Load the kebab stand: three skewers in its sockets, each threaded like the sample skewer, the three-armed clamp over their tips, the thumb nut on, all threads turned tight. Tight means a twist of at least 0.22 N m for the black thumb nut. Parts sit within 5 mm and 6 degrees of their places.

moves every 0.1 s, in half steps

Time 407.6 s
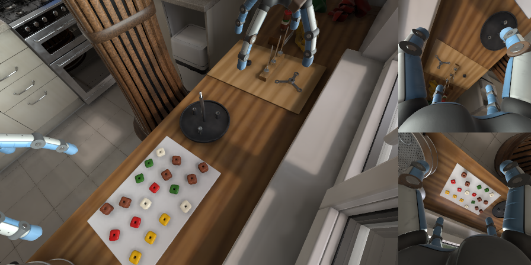C559 R401579274500600500575500566195t500390679i609500679m500609679r391500679e326517346 L539579364500600500425500434195t500610679i610500679m500390679r390500679e546515468

R500498503 L500498503t500499500i499500500m500501500r501500500
R512500501500504500500t500506500i494500500m500494500r506500500 L505504514500504500500t500494500i494500500m500506500r506500500
R530506500500510500500t500512500i489500500m500489500r511500500 L512514531500510500500t500489500i488500500m500512500r512500500
R554512497500516500500t500511500i489500500m500489500r511500500 L521524553500516500500t500489500i489500500m500511500r512500500
R575518496499522502500t500508500i489500500m500489500r511500500 L531532570500520500500t500491500i489500500m500511500r511500500e507508562
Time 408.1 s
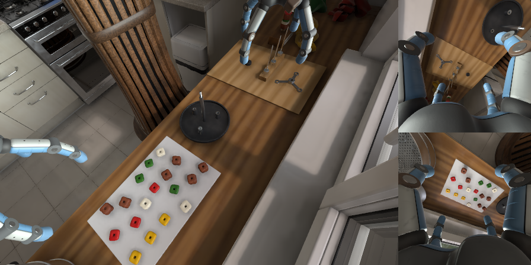C559 R408581273500600501580499560178t500401679i599500679m500599679r401500679e331518344 L541582369500600500420500440178t500599679i598500679m500402679r402500679e546517474

R588522492497528500500t500505500i489500500m500489500r511500500 L534540579500524500500t500494500i489500500m500511500r511500500e508506573
R590524492498530499500t500505500i489500500m500489500r511500500 L534542582499526502500t500495500i489500500m500511500r511500500e506506574
R590524489498528499500t500506500i489500500m500489500r511500500 L535542585500526500500t500494500i489500500m500511500r511500500e503504574
R591524490498528499500t500507500i489500500m500489500r511500500 L533540584500526500500t500493500i489500500m500511500r511500500e502498571
R589522491498528499500t500508500i489500500m500489500r511500500 L533540584502526501500t500492500i489500500m500511500r511500500e503494567
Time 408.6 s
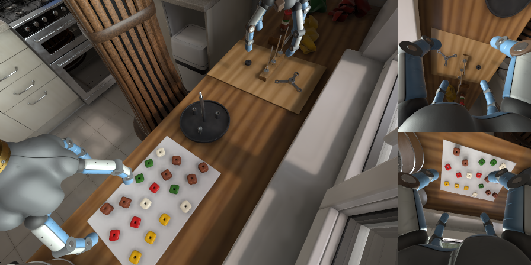C559 R435589270500600501594500533148t500412679i580500679m500580679r420500679e352519336 L552595394500600499407500464147t500587679i580500679m500420679r420500679e547518497

R586522491497528500500t500508500i489500500m500489500r511500500 L534540582502526501500t500492500i489500500m500511500r511500500e503492564
R576520491497524500500t500509500i489500500m500489500r511500500 L532538578500524500500t500491500i488500500m500512500r512500500e502490558
R565516493497520498500t500509500i489500500m500489500r511500500 L530534571500520500500t500491500i488500500m500512500r512500500e502490551
R548510495497516498500t500509500i488500500m500488500r512500500 L523532557502518501500t500491500i488500500m500512500r512500500e501492536
R531506498497510498500t500509500i488500500m500488500r512500500 L514530538502514501500t500491500i488500500m500512500r512500500e501494518
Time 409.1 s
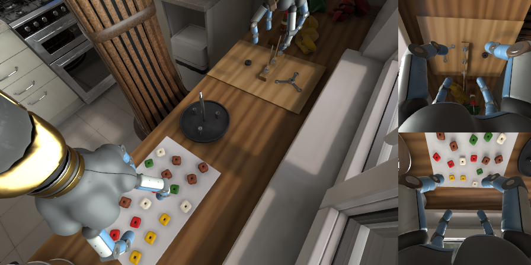C559 R454594268499600501599500514117t500427679i563500679m500563679r437500679e370517332 L560606412500600500401500485115t500573679i562500679m500438679r438500679e547516514

R517502497498506499500t500510500i488500500m500488500r512500500 L506524522500508500500t500489500i488500500m500512500r512500500
Rt500512500i487500500m500487500r513500500 L500518507t500488500i488500500m500513500r512500500
Rt500512500i487500500m500487500r513500500 L496512502t500488500i487500500m500513500r513500500
Rt500512500i487500500m500487500r513500500 Lt500487500i487500500m500513500r513500500
Rt500513499i487500499m500487499r513500499 Lt500487500i487500500m500513500r513500500
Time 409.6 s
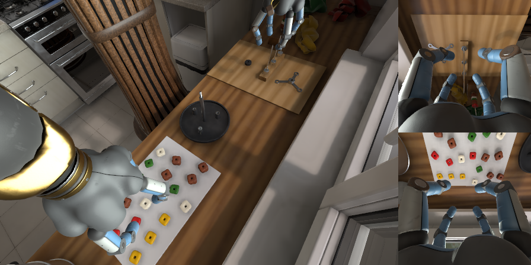C559 R455594267500600500599500512079t500445679i544500679m500544679r456500679e372517331 L560610414500600500401500487077t500553679i543500679m500457679r457500679e546516515

Rt500513499i487500499m500487499r513500499 Lt500487500i487500500m500513500r513500500
Rt500513500i489500500m500489500r511500500 Lt500487500i487500500m500513500r513500500
Rt500512500i495500500m500495500r505500500 Lt500487499i487500499m500514499r513500499
Rt500512500i496500500m500496500r504500500 Lt500487499i488500499m500509499r512500499
R496496502t500502499i494500498m500494498r506500498 Lt500488500i494500500m500506500r506500500
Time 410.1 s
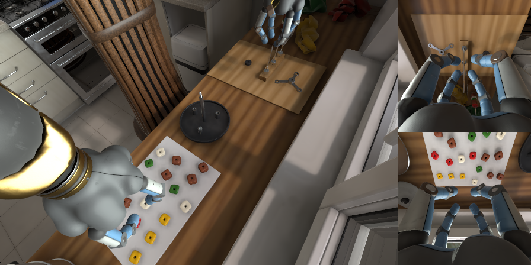C559 R455594267500600500599500512047t500465679i532500679m500532679r468500679e372517331 L560610414500600500401500487038t500532679i525500679m500475679r476500679e546516515

Rt500507496i484500493m500484493r516500493 Lt500489500i496500500m500504500r504500500
Rt500504500i500500501m500500501r500500501 L498498503t500498499i495500498m500505498r505500498
Rt500506499i496500498m500496498r504500498 Lt500493495i484500492m500516492r516500492
Rt500509497i490500495m500490495r510500495 L499498502t500498500i499500500m500501500r501500500
Rt500500502i505500502m500505502r495500502 Lt500494499i495500498m500505498r505500498
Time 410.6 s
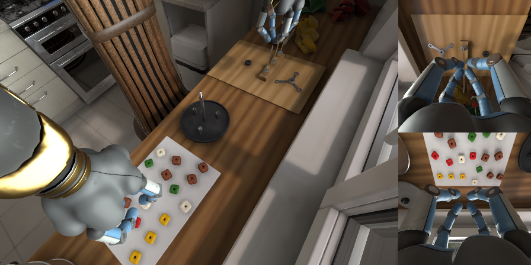C559 R455594267500600500599500512025t500474675i519500674m500519674r481500674e372517331 L560610414500600500401500487019t500523677i516500676m500484676r484500676e546516516

R499500502t500497503 L499498502t500491496i490500494m500511494r510500494
R499504502 Lt500502502i505500503m500495503r494500503
R498510503e505508496 L499496502t500504502i506500503m500494503r494500503e506506495
R498514503e504516495 Lt500500501i500499500m500501500r500499500e509512494
R497518500e505520496 Lt500500501i505500502m500495502r495500502e508516496
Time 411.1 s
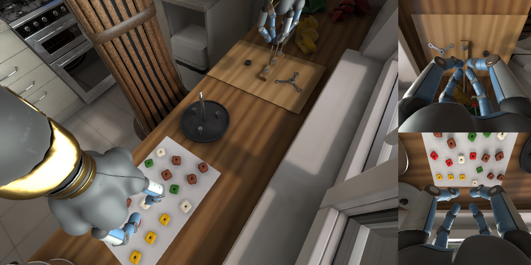C559 R455597267500600500599500512041t500470679i530500679m500530679r470500679e372519331 L560609414500600500401500487016t500520677i516500676m500485676r484500676e547518516

R497520500e507520498 Le508516496
R499526502e507524498 Le508520496
R499530502e507528498 Le510522497
R499534502e505532496 Le511524495
R499536502e505534496 Le512526497
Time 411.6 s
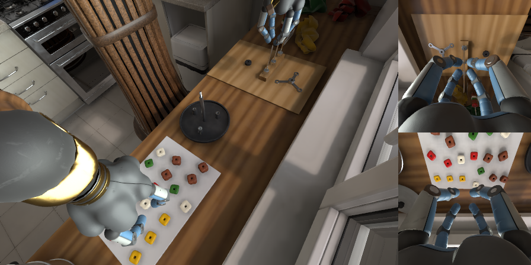C559 R455606267500600500599500512041t500470679i530500679m500530679r470500679e372528331 L560609414500600499401500487023t500522679i521500679m500478679r478500679e549523517

R499536502e507538498 Le511528495
R499538502e506538499 Le511528495
R498540503e506538499 Le512526494
R496542502e507538498 Le512526494
R499542502e507538498 Le512528494
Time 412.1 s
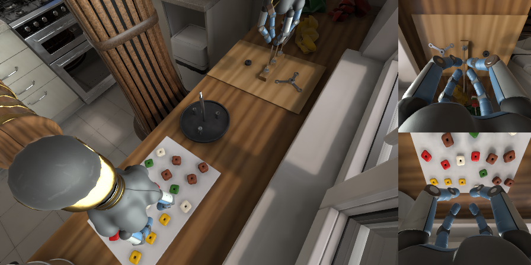C559 R455618267500600500599500512041t500470679i530500679m500530679r470500679e372539331 L560609414500600499401500487023t500522679i521500679m500478679r478500679e551531518

R499540502e507538498 Le512528494
R499538502e507538498 Le513526492
R499538502e505538496 Le513526492
R499536502e505538496 Le513528492
R499532502e505536496 Le511526491
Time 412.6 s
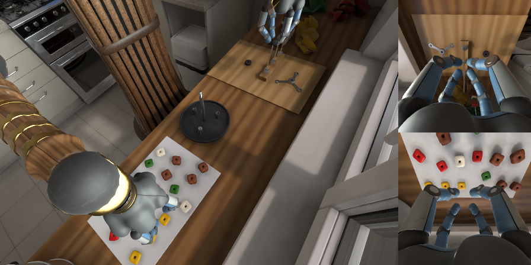C559 R455629267500600500599500512041t500470679i530500679m500530679r470500679e372550331 L560609414500600499401500487023t500522679i521500679m500478679r478500679e554539519

R497530500e505530496 Le510522490
R497526500e505524496 L499500502e509518491
R498522503e506520499 Le507514490
R498518503e506518499 Le507512490
R499514502e507512498
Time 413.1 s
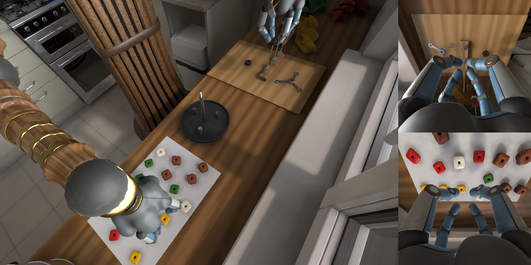C559 R455635267500600500599500512041t500470679i530500679m500530679r470500679e372558331 L560609414500600500401500487023t500522679i521500679m500478679r478500679e556543519

R499510502e507508498 L497500500
hold
hold
R497500500
hold
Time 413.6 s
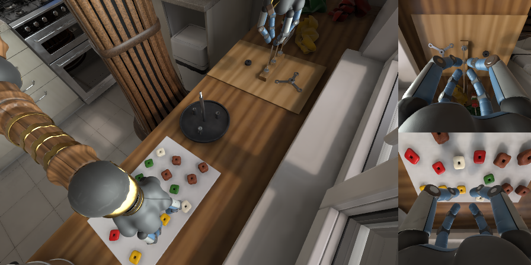C559 R455637267500600500599500512041t500470679i530500679m500530679r470500679e372559331 L560609414500600500401500487023t500522679i521500679m500478679r478500679e556544519

hold
R499498502
L499510502500502500500
L497528500
L498548499501500498500
L498564499501500498500
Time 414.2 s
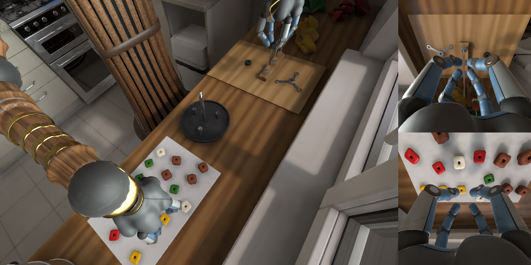C559 R455636267500600500599500512041t500470679i530500679m500530679r470500679e372559331 L560616414500600500401500487024t500522679i521500679m500478679r478500679e555547518

L497568500
L499562502e488518493
L499546502e494510495
L498532503
L499520502
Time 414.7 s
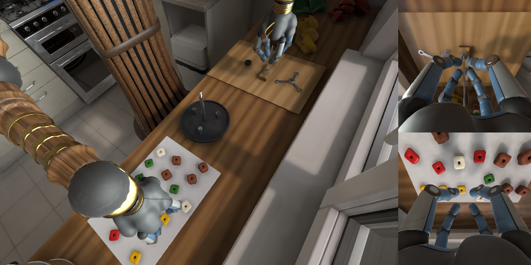C559 R455637267500600500599500512041t500470679i530500679m500530679r470500679e372559331 L560631413500600501401500488024t500522679i521500679m500478679r478500679e551552517

hold
hold
hold
Lt500496500i495500500m500505500r505500500
hold
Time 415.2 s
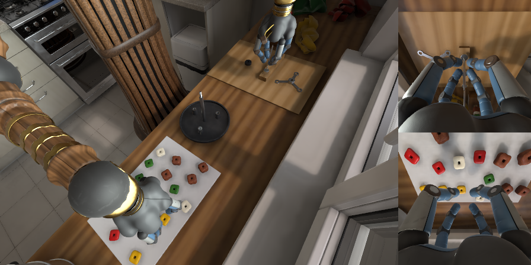C559 R455637267500600500599500512041t500470679i530500679m500530679r470500679e372559331 L560632413500600500401500488020t500520679i520500679m500480679r480500679e551552517

Lt500496500i495500500m500506500r505500500
Lt500496500i494500500m500506500r506500500
Lt500496500i495500500m500506500r505500500
Lt500496500i494500499m500506499r506500499
Lt500495500i494500499m500506499r506500499
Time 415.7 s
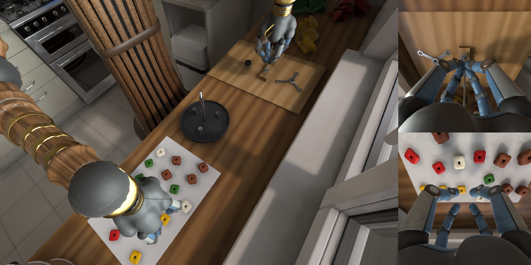C559 R455637267500600500599500512041t500470679i530500679m500530679r470500679e372559331 L560632413500600500401500488006t500514679i512500679m500488680r487500679e551552517

Lt500495500i494500499m500506499r506500499
Lt500495499i494500499m500506499r506500499
Lt500499499i497500498m500503498r503500498
Lt500495496i491500494m500509494r509500494
Lt500490494i484500490m500516490r515500490
Lt500487492i481500488m500518488r519500488
Lt500488493
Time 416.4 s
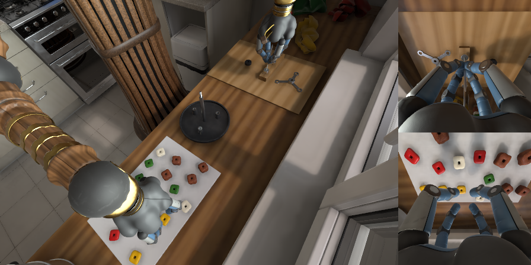C559 R455637267500600500599500512041t500470679i530500679m500530679r470500679e372559331 L560632413500600500401500488000t500510678i509500679m500491679r490500679e551552517

L498486503
L498462503m500517489
L495450496500504500500
L488452486500512500500
L472462470500518500500e524480463
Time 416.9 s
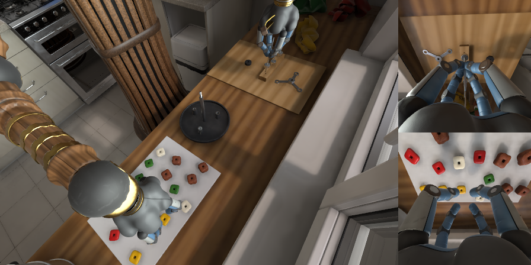C559 R455636267500600500599500512041t500470679i530500679m500530679r470500679e372559331 L559623412500600500400500492000t500510678i509500679m500492678r491500679e553549517

L456474448500524500500e524484441
L441482432502528501500e519490420
L432484423502530501500e516492410
L431482422500530500500e511492407
L431480422498532499500e508490404
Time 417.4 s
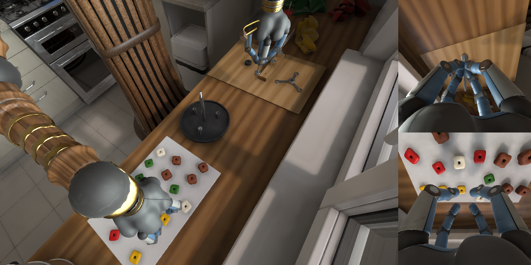C559 R455637267500600500599500512041t500470679i530500679m500530679r470500679e372559331 L544618393500600501402500518000t500510678i509500679m500492678r491500679e558546496

L431482422497532500500e504488404
L431484422499532502500e498488402
L431482422499530502500e493486401
L429484424497530500500e489484400
L428486425498532499500e482484403
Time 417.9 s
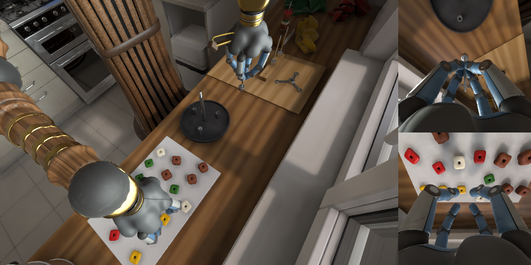C559 R455637267500600500599500512041t500470679i530500679m500530679r470500679e372560331 L525613371500600501412500547000t500510678i509500679m500492678r491500679e558542469

L423488429498532499500e475486405
L418492435499532502500e472486410
L415498440499532502500e467488414
L413502446497532500500e463490418
L408506453497534500500e458494425
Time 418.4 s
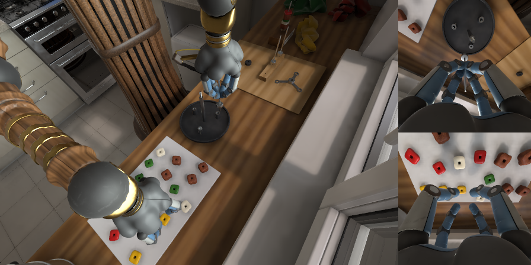C559 R454637267500600500599500512041t500470679i530500679m500530679r470500679e372559331 L502612352500600501430499572000t500510678i509500679m500492678r491500679e550538444

L413510463497532500500e457498434
L423516473497528500500e460500446
L445524484499524502500
L469534495499518502500
L489534502499510502500
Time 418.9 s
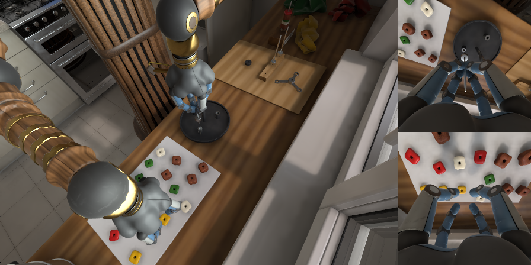C559 R454637267500600500599500512041t500470679i530500679m500530679r470500679e372559331 L484619344500600501451499587000t500510678i509500679m500492678r491500679e541539431

L499522502497504500500
L502510501
hold
hold
hold
Lm500516490
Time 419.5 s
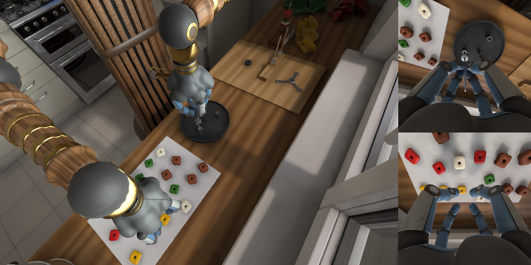C559 R454637267500600500599500512041t500470679i530500679m500530679r470500679e372559331 L484622344500600500452500588000t500510678i509500679m500492678r491500679e540540432

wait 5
L501498506
hold
hold
hold
L502504501
L503512500
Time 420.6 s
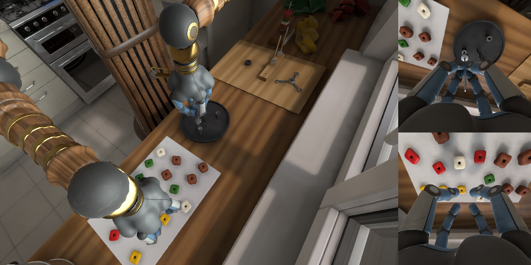C559 R455637267500600500599500512041t500470679i530500679m500530679r470500679e372559331 L484623344500600500452500588000t500510678i509500679m500492678r491500679e540541432

L503516500
L500516503
L500522503e494504495
L502528504
L502528504
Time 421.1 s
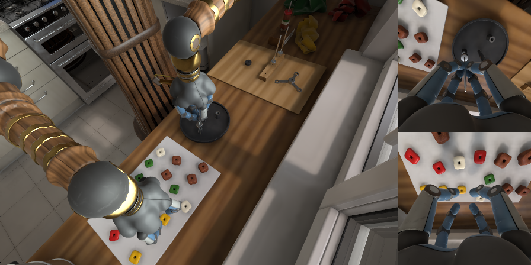C559 R455637267500600500599500512041t500470679i530500679m500530679r470500679e372559331 L485629344500600500452500588000t500510678i509500679m500492678r491500679e538543432

L499524504
L499512504
L499502504
hold
L500500503
Lt500491495i486500491m500512493r514500492
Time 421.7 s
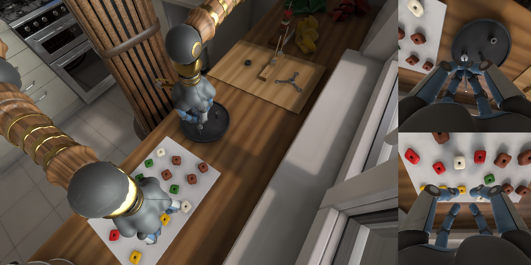C559 R454637267500600500599500512041t500470679i530500679m500530679r470500679e372559331 L484632344500600500452500588000t500510678i509500679m500492678r491500679e538544432

L500502503t500497499i495500498m500504498r505500498
Lt500501500i501500500m500499500r499500500
Lt500501500i501500500m500499500r499500500
L500500503t500502499i502500499m500498499r498500499
Lt500502499i502500499m500498499r498500499
L499496504t500506500i507500500m500493500r494500500
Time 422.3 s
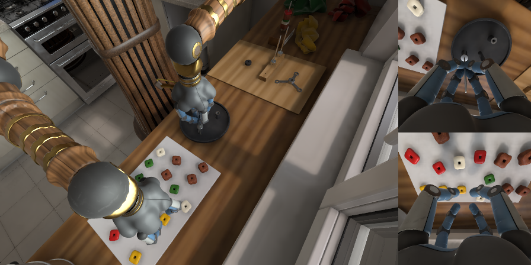C559 R455637267500600500599500512041t500470679i530500679m500530679r470500679e372559331 L485633344500600500452500588004t500513678i512500679m500489678r488500679e537544433

L499494504t500509500i510500500m500489500r490500500
L500492503t500507501m500491501
L500474503
L500450503e510478490
L502424501e517464487
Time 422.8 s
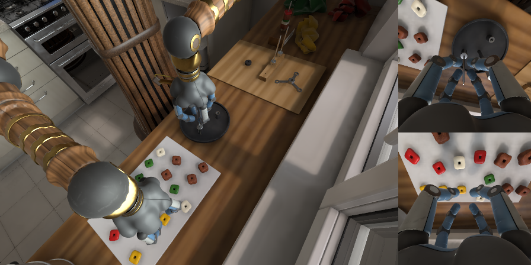C559 R454637267500600500599500512041t500470679i530500679m500530679r470500679e372559331 L484628344500600500452500588023t500522679i521500678m500479679r478500678e539542432

L502410504500502500500e518462489
L511420513502504501500e522466497
L524438525502506501500
L544460545502508501500
L562480560500508500500
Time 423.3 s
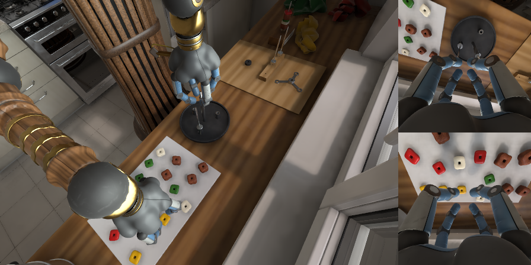C559 R454637267500600500599500512041t500470679i530500679m500530679r470500679e372560331 L490608349500600500456500590023t500522679i522500678m500479679r478500678e548534437

L572492570500508500500e550492571
L576494576503508500500e551486577
L578494577503508500500e545488580
L577494574502508501500e540490584
L577496574502508501500e536488586
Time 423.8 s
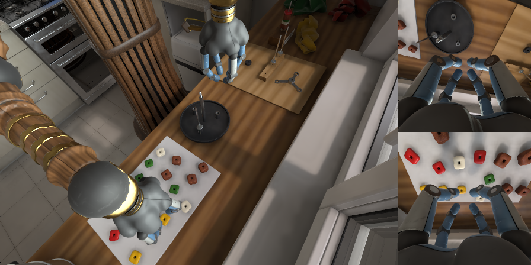C559 R455637267500600500599500512041t500470679i530500679m500530679r470500679e372560331 L510606369500600499464501593023t500522679i522500678m500479679r478500678e561532461

L577496574503508500500e532484585
L577496574501508498500e529480586
L577494574501508498500e525478588
L576494575503508500500e521478587
L577494574502508501500e516476586
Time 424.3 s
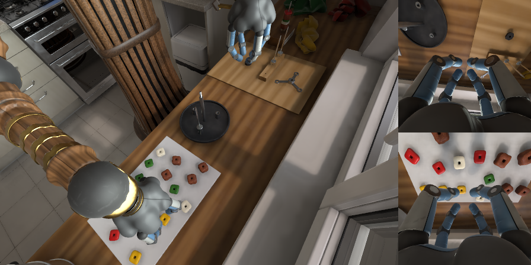C559 R455637267500600500599500512041t500470679i530500679m500530679r470500679e372559331 L532605389500600500471500596023t500522679i522500678m500479679r478500678e569527487

L574494574502508501500e512476585
L577494574501508498500e507474582
L576494573501508498500e504474580
L574494574502508501500e501472577
L574494574502508501500
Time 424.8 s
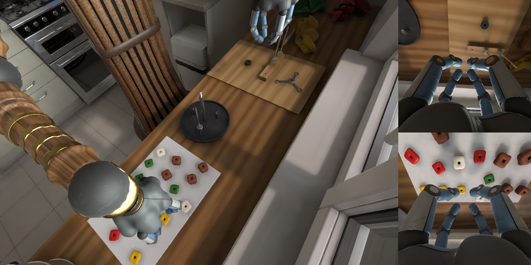C559 R455637267500600500599500512041t500470679i530500679m500530679r470500679e372560331 L553604410500600500479500598023t500522679i522500678m500479679r478500678e570520513

L574494572501508498500
L567494564501508498500
L554500555500506500500
L539514538500506500500e494490528
L522528524
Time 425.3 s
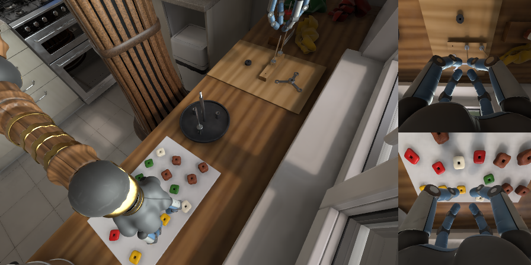C559 R455636267500600500599500512041t500470679i530500679m500530679r470500679e372559331 L570605426499600500486500599023t500522679i522500678m500479679r478500678e567515529

L509528511501502498500
L500522503
L497510500
hold
hold
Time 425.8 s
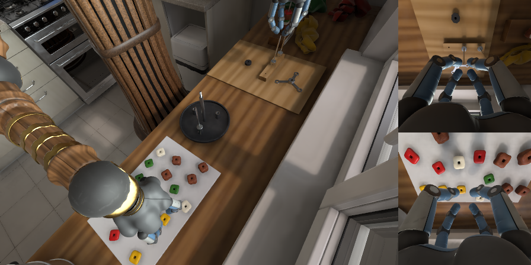C559 R455636267500600500599500512041t500470679i530500679m500530679r470500679e372559331 L571610427500600500487500599023t500522679i522500678m500479679r478500678e566517530

hold
hold
L496498499
L497498498
hold
L497498500
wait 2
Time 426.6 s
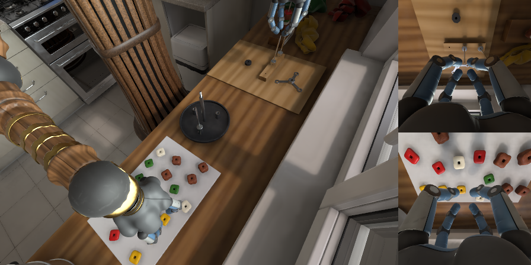C559 R455637267500600500599500512041t500470679i530500679m500530679r470500679e372559331 L571610427500600500487500599023t500522679i522500678m500479679r478500678e566517529

L497518500
L497538500
L497558500
L497568500
L499564502e493530485
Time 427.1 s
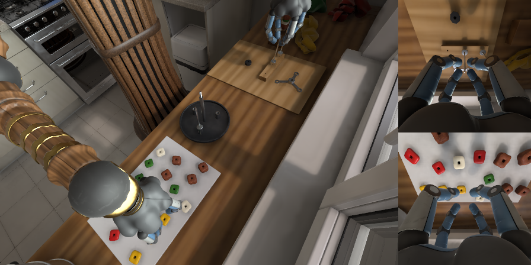C559 R455637267500600500599500512041t500470679i530500679m500530679r470500679e372559331 L571622427500600500487499599023t500522679i522500678m500479679r478500678e564524527

L499552502
L497538500
L494526501
L499512502
L499502502
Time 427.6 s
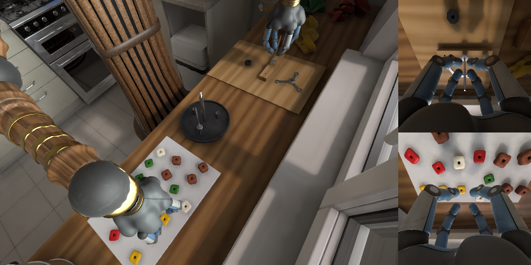C559 R455636267500600500599500512041t500470679i530500679m500530679r470500679e372560331 L571632427500600500487500599023t500522679i522500678m500479679r478500678e563528526

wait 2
Lt500497500i498500501m500503500r502500501
Lt500494500i496500501m500505500r504500501
Li495500500m500505500r505500500
Lt500494500i494500500m500505500r506500500
Lt500494500i494500500m500506500r506500500
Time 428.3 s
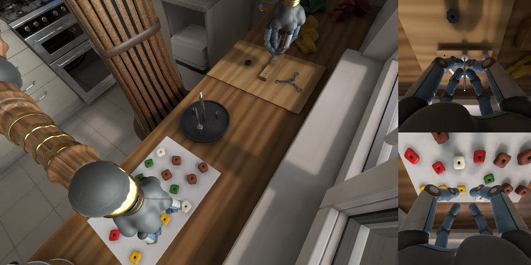C559 R455637267500600500599500512041t500470679i530500679m500530679r470500679e372559331 L571632427500600500487500599012t500515679i517500679m500484679r483500679e563528526

Lt500494500i494500500m500506500r506500500
Lt500494499i493500499m500506499r507500499
Lt500494499i493500499m500506499r507500499
Lt500496499i493500499m500504499r508500499
Lt500494497i491500495m500508496r508500495
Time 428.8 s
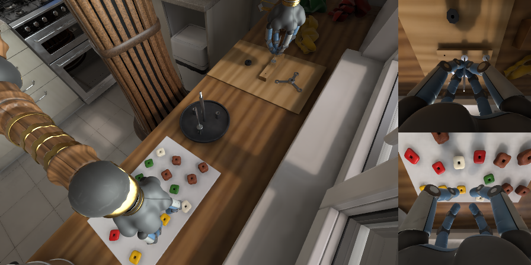C559 R455636267500600500599500512041t500470679i530500679m500530679r470500679e372559331 L571632427500600500487500599003t500510681i512500681m500488681r488500681e563528526

Lt500490493i485500490m500515491r515500490
Lt500487491i482500487m500520487r518500487
L497494500r517500489
L497472500i484500489m500518488
L497452500t500488493i484500490
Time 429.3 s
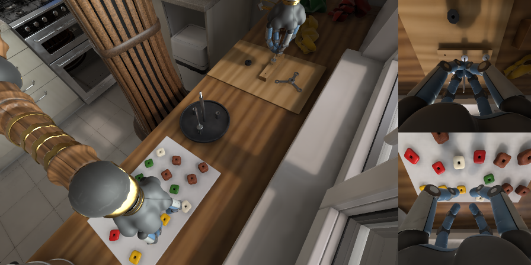C559 R455637267500600500599500512041t500470679i530500679m500530679r470500679e372560331 L571631427500600500487500599000t500509679i509500679m500490679r491500679e563527526

L489450495500502500500r516500490
L475458487
L450474471500502500500e512494467
L426486456500504500500
L412492448
